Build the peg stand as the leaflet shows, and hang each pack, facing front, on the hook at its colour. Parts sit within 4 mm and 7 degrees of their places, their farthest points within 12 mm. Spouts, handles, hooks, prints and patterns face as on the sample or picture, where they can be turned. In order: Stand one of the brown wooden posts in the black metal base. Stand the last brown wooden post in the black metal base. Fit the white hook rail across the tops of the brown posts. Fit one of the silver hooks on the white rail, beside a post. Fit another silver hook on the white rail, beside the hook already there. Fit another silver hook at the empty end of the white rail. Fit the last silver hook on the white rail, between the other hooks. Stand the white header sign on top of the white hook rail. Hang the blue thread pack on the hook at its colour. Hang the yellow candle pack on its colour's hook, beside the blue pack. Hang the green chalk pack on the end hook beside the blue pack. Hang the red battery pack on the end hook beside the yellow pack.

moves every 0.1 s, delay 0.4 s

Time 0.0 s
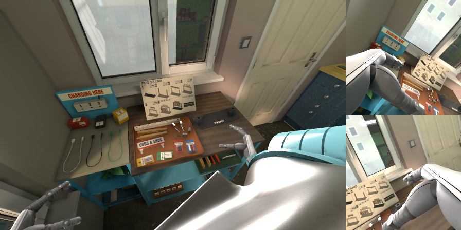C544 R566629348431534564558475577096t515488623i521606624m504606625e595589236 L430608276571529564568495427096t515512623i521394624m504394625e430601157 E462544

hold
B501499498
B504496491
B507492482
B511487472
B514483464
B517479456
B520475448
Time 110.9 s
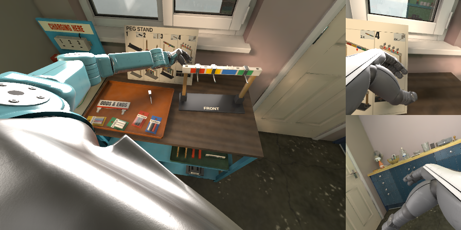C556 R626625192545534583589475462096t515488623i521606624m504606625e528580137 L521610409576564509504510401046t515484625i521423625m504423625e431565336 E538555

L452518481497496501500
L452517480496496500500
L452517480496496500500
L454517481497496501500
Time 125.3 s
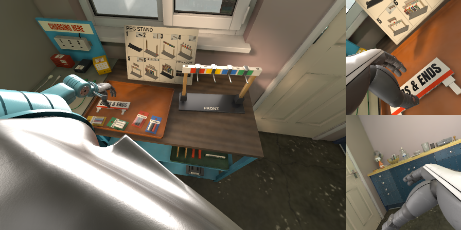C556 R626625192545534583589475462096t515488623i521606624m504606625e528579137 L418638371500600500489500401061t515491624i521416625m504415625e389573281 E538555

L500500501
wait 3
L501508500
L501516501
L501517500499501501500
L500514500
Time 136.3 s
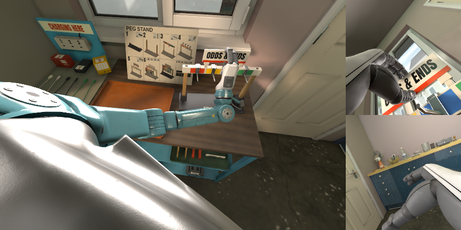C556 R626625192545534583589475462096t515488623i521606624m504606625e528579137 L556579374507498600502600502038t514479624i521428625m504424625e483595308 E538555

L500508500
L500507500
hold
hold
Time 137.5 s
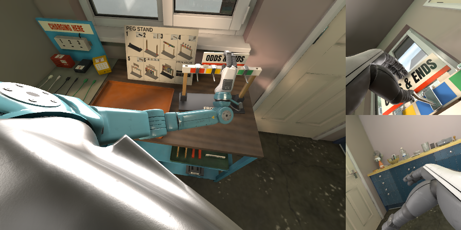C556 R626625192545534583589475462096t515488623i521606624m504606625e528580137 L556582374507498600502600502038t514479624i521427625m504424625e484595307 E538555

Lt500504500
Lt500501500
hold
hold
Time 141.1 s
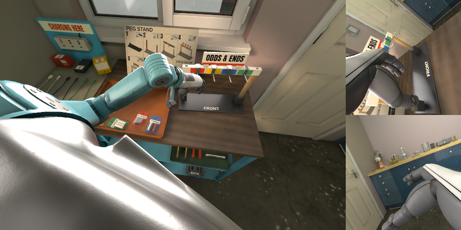C556 R626625192545534583589475462096t515488623i521606624m504606625e528579137 L518603346505596526407514467059t515490624i521416625m504416625e432593315 E538555

L464523493488516503500e474482492
L464523493488516503500
L464524494487516502500
L465525494487515502500
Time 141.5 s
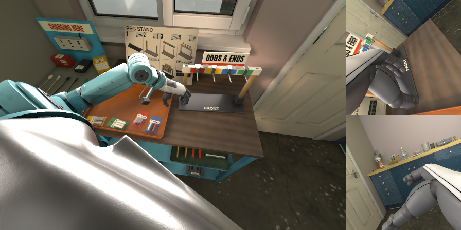C556 R626625192545534583589475462096t515488623i521606624m504606625e528579137 L503612342503600509401504488059t515490624i521416625m504416625e414584313 E538555

L467525495487515502500
L473525495488514503500
L480523497489512504500
L489515498
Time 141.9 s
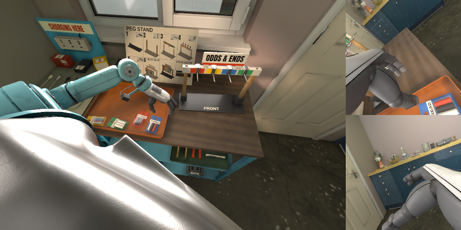C556 R626625192545534583589475462096t515488623i521606624m504606625e528580137 L488622339500600491401501511059t515490624i521416625m504416625e405577310 E538555

L496506499498502501500
hold
hold
hold
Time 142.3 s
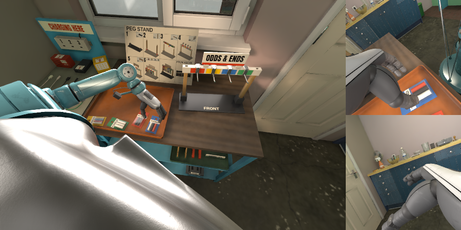C556 R626625192545534583589475462096t515488623i521606624m504606625e528580137 L477632337493597476404500528059t515490624i521416625m504416625e406577311 E538555

Lt500501501i500499501
Lt500505501i499493501m500510497
Lt500513501i496486501m501530481
Lt500518499i495485499m502537462
Lt500516498i495486497m502528458
hold
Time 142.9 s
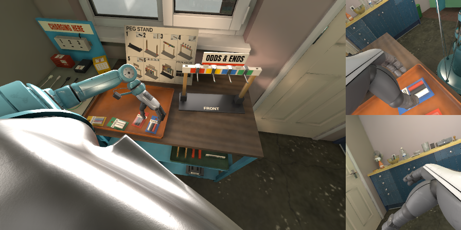C556 R626625192545534583589475462096t515488623i521606624m504606625e528580137 L476632337493597475404500529060t515491624i521416625m504416625e406578311 E538555

Li499494498
Lm500501494
Lm500500495
L500503500t500495501i500506501
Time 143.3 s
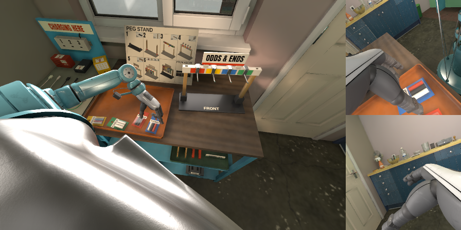C556 R626625192545534583589475462096t515488623i521606624m504606625e528580137 L476632337493597475404500529066t515508624i516400626m505454590e406578311 E538555

L500510500t500490501i500511501
L500511500t500488501i500511501
L500506500t500487500i500512500
Lt500488500i500507500
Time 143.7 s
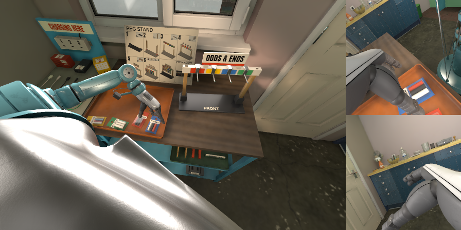C556 R626625192545534583589475462096t515488623i521606624m504606625e528580137 L476632337493597475404500529071t515512623i515394624m506457576e406578311 E538555

Lt500495500i500506500
Lt500498500
Lt500495500i500507500m500500499
Lt500498500i500503500m500500501
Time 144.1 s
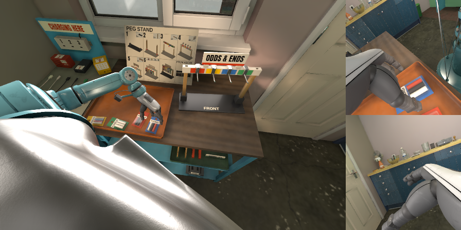C556 R626625192545534583589475462096t515488623i521606624m504606625e528580137 L476636337493597475404500529052t515499624i515408625m506457574e407579311 E538555

Lt500498500i500503500m500500501
L500504500i500499500
L500510500
L500514499
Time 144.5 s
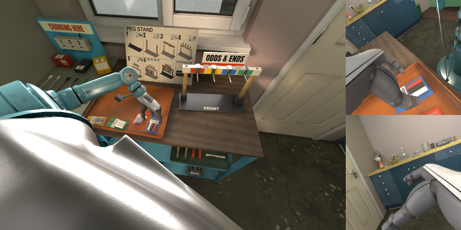C556 R626625192545534583589475462096t515488623i521606624m504606625e528580137 L476636337493597475404500529040t515491624i515416625m506457574e407579311 E538555

L500514499500500501500
L500514499
L500513499
L500511499t500496500i500504500
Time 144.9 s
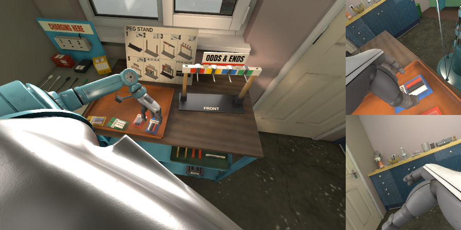C556 R626625192545534583589475462096t515488623i521606624m504606625e528580137 L477638337493597475404500529039t515490624i515416625m506457575e407580311 E538555

L500508499i500505500m500500499
Lt500499500i500502500
L500502500t500499500i500502500
Lt500495500i500505500m500500498
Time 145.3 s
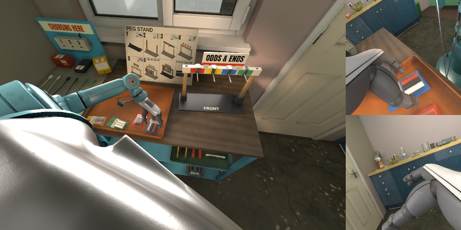C556 R626625192545534583589475462096t515488623i521606624m504606625e528580137 L476644336492597475404500529039t515490624i515416625m506457575e409582310 E538555

Lt500496500m500500501
Lt500496500i500505500m500500501
Lt500496500i500504500
Lt500496500i500504500
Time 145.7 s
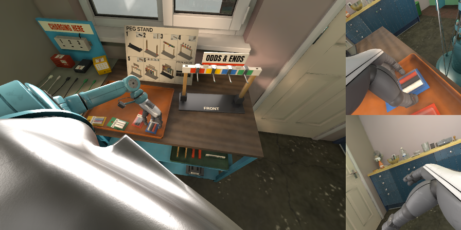C556 R626625192545534583589475462096t515488623i521606624m504606625e528580137 L476646336492597475404499529034t515488624i515420625m506457574e410583309 E538555

Lt500496500i500504500
Lt500499500i500501500
Lt500495499i500505499m500500498
Lm500500497
L499497500t500494499i500506499m500500497
L500491500m500500497
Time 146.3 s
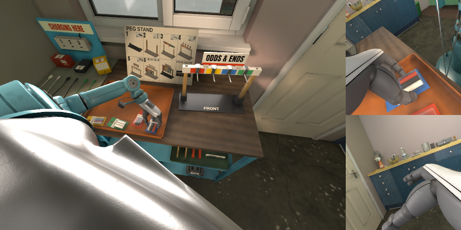C556 R626625192545534583589475462096t515488623i521606624m504606625e528580137 L476645336492597475404499529027t515483625i515426625m506457574e410583309 E538555

L500483500m500500497
L500474500m500500497
L500475500
L500486500m500499498
hold
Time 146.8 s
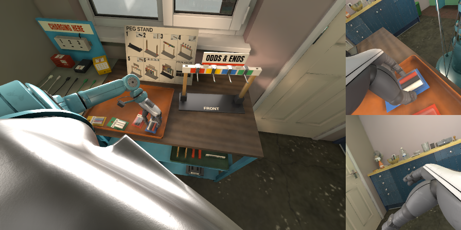C556 R626625192545534583589475462096t515488623i521606624m504606625e528580137 L476643336492597475404499529025t515482624i515427625m506457570e409583310 E538555

hold
L509492501505499499500
L519484502511499498500
L528482502516499497500
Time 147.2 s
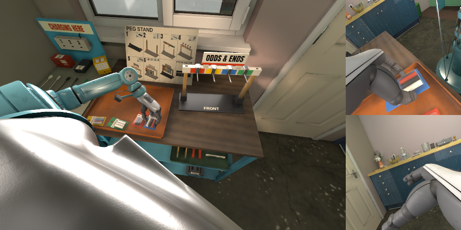C556 R626625192545534583589475462096t515488623i521606624m504606625e528580137 L476635336492597475404499529026t515482624i515427625m506456567e407579311 E538555

L534486503518499497500
L538489503518498497500
L539490503518498497500
L539491503518498496500
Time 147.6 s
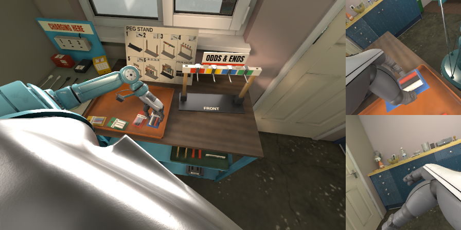C556 R626625192545534583589475462096t515488623i521606624m504606625e528580137 L481631337494599485404498528026t515482624i515427625m506456567e406578311 E538555

L539492503519498496500
L539492503519499497500
L539492503519499497500e531523498
L539492504518498497500
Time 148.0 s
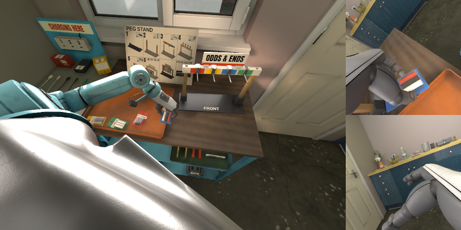C556 R626625192545534583589475462096t515488623i521606624m504606625e528580137 L495627339497600508403495525026t515482624i515427625m506456567e410581312 E538555

L539491504518498497500
L539490504519498496500
L539489503519498496500
L539487503519498496500
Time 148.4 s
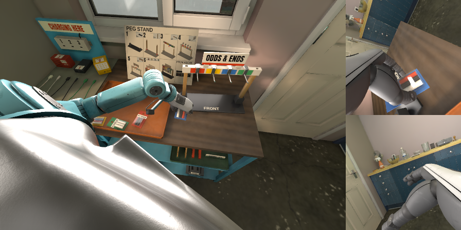C556 R626625192545534583589475462096t515488623i521606624m504606625e528580137 L514623341502593537402493521026t515482624i515427625m506456567e421589313 E538555

L538486504519498496500
L538485504519498496500
L538484503518499496500
L539483504518499496500
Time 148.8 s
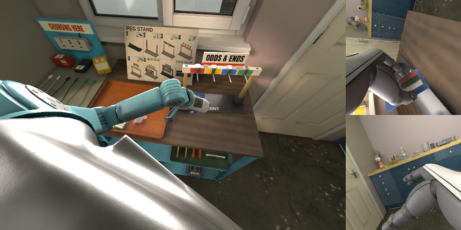C556 R626625192545534583589475462096t515488623i521606624m504606625e528580137 L528619343504582557402493517026t515482624i515427625m506456567e436597311 E538555

L539485505518498495500
L536489506518498495500
L530494508516499496500
L521499510513499497500
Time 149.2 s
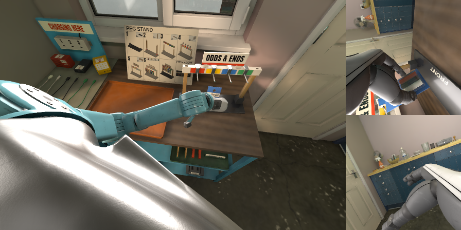C556 R626625192545534583589475462096t515488623i521606624m504606625e528580137 L546611346507561579401495512026t515482624i515427625m506456567e451602308 E538555

L513503511509499497500
L506503507
hold
L500500500500501500500
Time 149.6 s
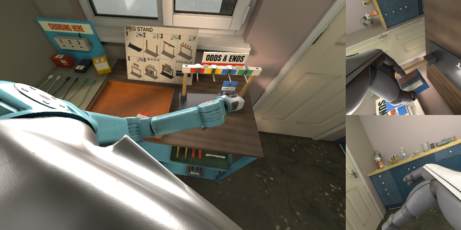C556 R626625192545534583589475462096t515488623i521606624m504606625e528580137 L560606349508540591400499509026t515482624i515427625m506456567e463603304 E538555

hold
hold
L499500503
L499501506501499500500t499495499m500500499
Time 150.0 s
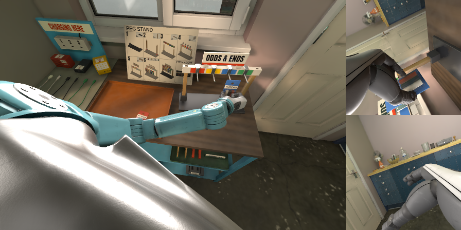C556 R626625192545534583589475462096t515488623i521606624m504606625e528580137 L563607352508535593400500508026t515482624i515427625m506456567e466603303 E538555

L499501508
L500502508
L500503509501500500500
L500504511504500500500
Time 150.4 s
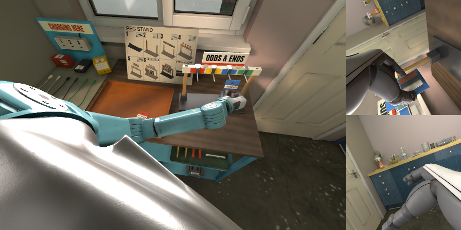C556 R626625192545534583589475462096t515488623i521606624m504606625e528580137 L563607352508535593400500509026t515482624i515427625m506456567e465603304 E538555

L501505515507500500500
L501505517509500500500
L501505515509500500500
L501505511507500499500
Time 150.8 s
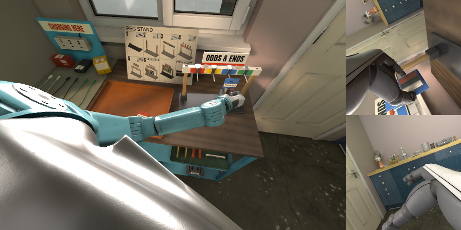C556 R626625192545534583589475462096t515488623i521606624m504606625e528580137 L563608355508534594400500508026t514482624i515427625m506456566e465602305 E538555

L501504506
L500502502501500500500
hold
hold
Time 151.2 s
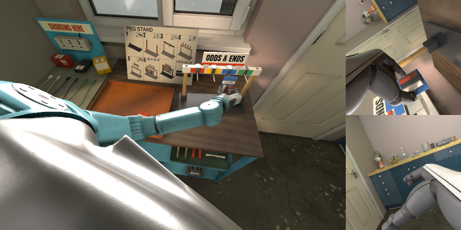C556 R626625192545534583589475462096t515488623i521606624m504606625e528580137 L563610362507521597400499508026t514482624i515427625m506456566e465602305 E538555

hold
L501501500500498499500
L501502500500497498500
L501502499500498498500
L500501500t501496500i501504500
Lt500499500i500501500
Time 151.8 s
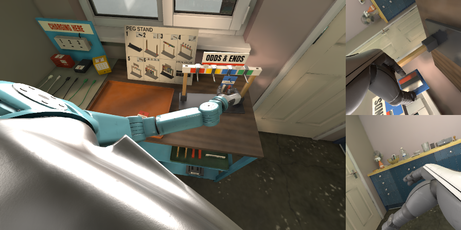C556 R626625192545534583589475462096t515488623i521606624m504606625e528580137 L563610364507520598400500508026t514482624i515427625m506456566e465602305 E538555

Lt500501500i500499500
Lt500501500i500499500
Lt500502500i500498500
Lt500503500i500497500
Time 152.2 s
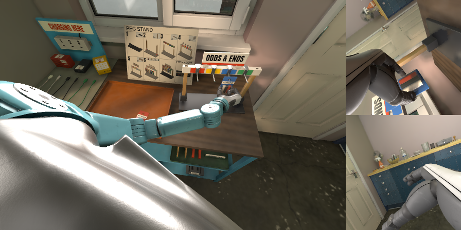C556 R626625192545534583589475462096t515488623i521606624m504606625e528580137 L563611363505519598400502505026t514482624i515427625m506456566e467603303 E538555

Lt500505500i500494500m500500501
Lt501504500m500501504
Lt501502500m500500505
Lm500500506
Li500499500m500500504
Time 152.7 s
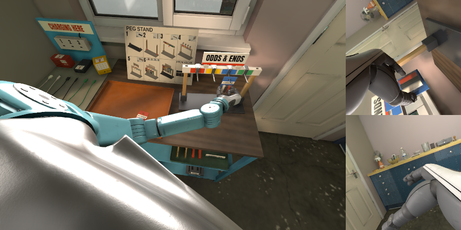C556 R626625192545534583589475462096t515488623i521606624m504606625e528580137 L563611364505519598400502505030t514485624i515424625m506456566e467603303 E538555

hold
Lm500500501
Lm500500501
hold
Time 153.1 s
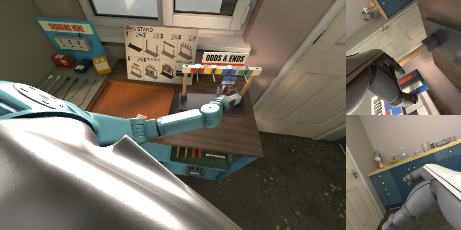C556 R626625192545534583589475462096t515488623i521606624m504606625e528580137 L563611364505519598400502505035t515488624i515420625m506456572e467603303 E538555

hold
L500499495
L498498489500499500500
L492495485497498501500
L484492485492497503500
L473490487488496504500
L464490490485494506500
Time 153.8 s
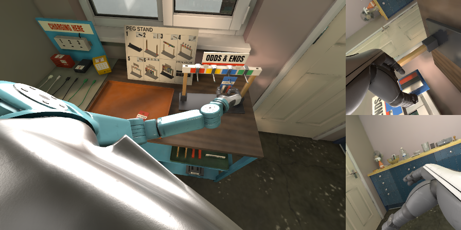C556 R626625192545534583589475462096t515488623i521606624m504606625e528580137 L563611362505519598400502505035t515488624i515419625m506456574e466603303 E538555

L458491493483494507500
L456493494483494507500t500503500i500497500
L453495497483494507500t500505500i500495500
L452495499482494507500
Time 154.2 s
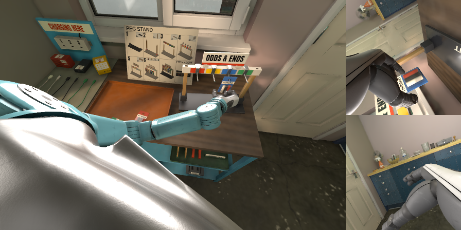C556 R626625192545534583589475462096t515488623i521606624m504606625e528580137 L555608356500532595400498500035t515488624i515419625m506456574e462604302 E538555

L449497501482494507500
L447499502482495507500
L445503504483496506500
L445506505485498504500
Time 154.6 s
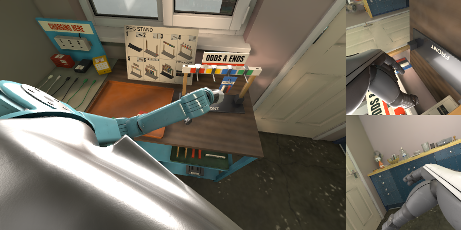C556 R626625192545534583589475462096t515488623i521606624m504606625e528579137 L536606354488553584401487494040t515491624i515415625m506456574e454604304 E538555

L445508507486499503500
L446510507488500501500
L446513507490501500500
L446516506491502499500e450485479
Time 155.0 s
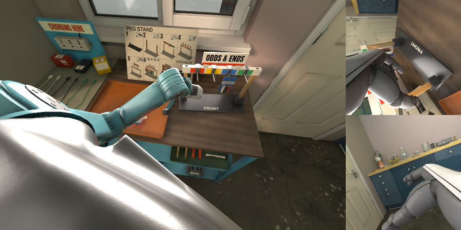C556 R626625192545534583589475462096t515488623i521606624m504606625e528579137 L513607354479570568403477494042t515492624i515414625m506456574e443601307 E538555

L446516505493503497500e453485472
L447517504495503496500e458485466
L447517501497503496500e463485462
L446517499498503496500e470487459
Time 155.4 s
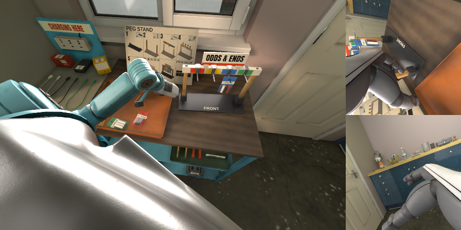C556 R626625192545534583589475462096t515488623i521606624m504606625e528579137 L494611356479579557403475498042t515492624i515414625m506456574e423596304 E538555

L446516496499502495500e476489457
L446514494500502495500e481489457
L446513491501501495500e486489458
L446513489502501496500e491490460
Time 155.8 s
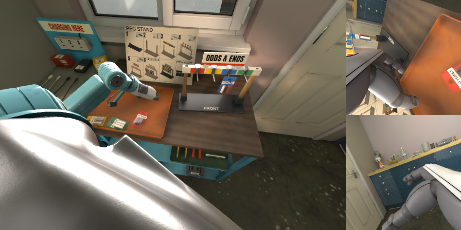C556 R626625192545534583589475462096t515488623i521606624m504606625e528579137 L469619357487585551402481506042t515492624i515414625m506456574e405590291 E538555

L446513487502501496500e495492463
L447512485502501496500
L448512484503500496500
L449513484503500496500
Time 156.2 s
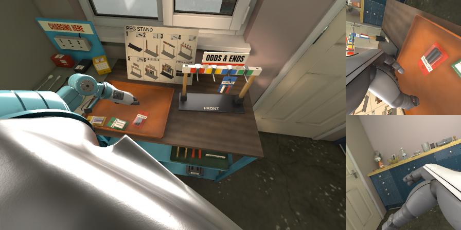C556 R626625192545534583589475462096t515488623i521606624m504606625e528579137 L447625354495586552401489508042t515492624i515414625m506456574e396585273 E538555

L451513484503500496500
L455514484502500497500
L464516487501500498500
L474516491501500499500
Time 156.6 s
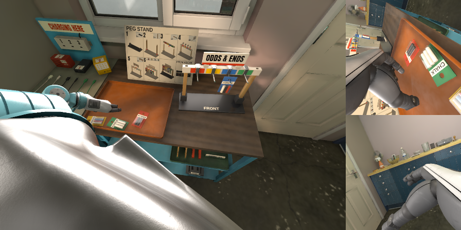C556 R626625192545534583589475462096t515488623i521606624m504606625e528580137 L425630348501584555400495508042t515492624i515414625m506456574e395582259 E538555

L487510496
L496504498
hold
hold
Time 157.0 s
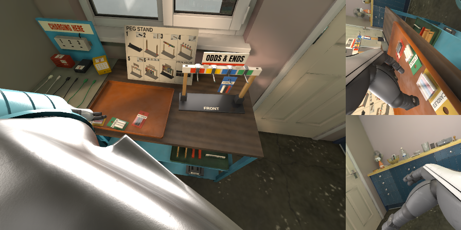C556 R626625192545534583589475462096t515488623i521606624m504606625e528580137 L408636342505582557400500509042t515492624i515414625m506456574e396582253 E538555

hold
L500509502
L500516503
L500517504
L501513503t500496500i500503500
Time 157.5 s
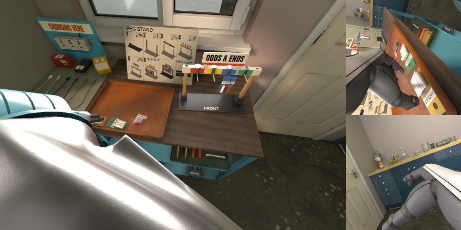C556 R626625192545534583589475462096t515488623i521606624m504606625e528580137 L406638342505582557400500508042t515492624i515414625m506456574e397582253 E538555

L501509502t501496500
L500506501t501493500i501506500m500500497
Lt500499500i500501500m500500501
Lt500496500i500505500m500500499
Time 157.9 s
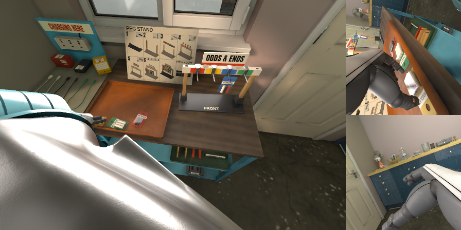C556 R626625192545534583589475462096t515488623i521606624m504606625e528580137 L406643343505582557400500509042t515492624i515414625m506456574e398584255 E538555

L500501500t501499500i500503500m500500502
Lt501496500i500505500
Lt501496500i501500500
hold
Lt501500500i500499500
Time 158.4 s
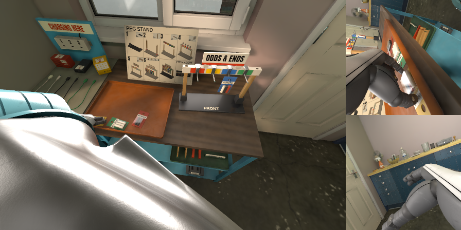C556 R626625192545534583589475462096t515488623i521606624m504606625e528580137 L406645343505582557400500508035t514488624i515419625m506456573e399586256 E538555

Lt501498500i500505500m500500499
L500500500t501496500i500507500m500500497
L500495500
L500488501t501494500m500500497
L500478501t501493499i500505499m500500497
L500472500m500500497
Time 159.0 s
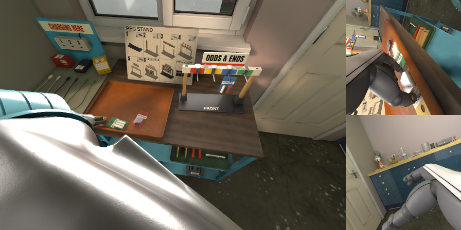C556 R626625192545534583589475462096t515488623i521606624m504606625e528580137 L406645343505582557400500508031t514485624i515421625m506456574e398586256 E538555

L500480500m500500497
L500492500
Lt500495500i501506500m500500498
hold
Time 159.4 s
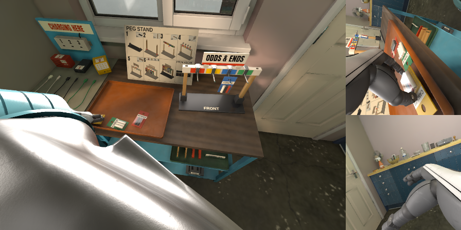C556 R626625192545534583589475462096t515488623i521606624m504606625e528580137 L406639343505582557400500508030t515484624i515422625m506456570e397584255 E538555

hold
L510493501503504502500
L521486502507508505500
L533486503510511507500
